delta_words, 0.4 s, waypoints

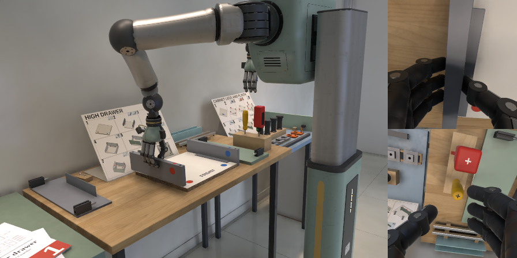R 290 211 1665, -1 100 0, -45 0 -90, 36, tips 0 -27 145, 23 26 146, 0 26 146, -23 26 146. L -162 425 1206, -1 100 0, 66 0 76, 12, tips 0 16 144, 23 -14 146, 0 -14 146, -23 -14 146. Base. Camera 521, -1 24 97, 100 4 0

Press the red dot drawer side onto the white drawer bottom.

R right 0 open 1t500500500i500500500m500500500r500500500 L right 2 down 9 away 1 tipnear 1 tipleft 1 close 12t500474486i500515494m500515494r500515494 B500500500
